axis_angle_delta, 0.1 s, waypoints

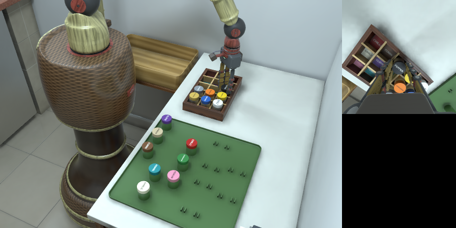R 573 179 813, 0 -1 -100, 66 -75 0, 39. Camera 763 -1010 1702, -26 70 -66, 94 35 0

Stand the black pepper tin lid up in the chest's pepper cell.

position: 0.0 0.0 -0.4; rotation: 0.68 -0.14 -0.72 0.6; gripper: 3.7
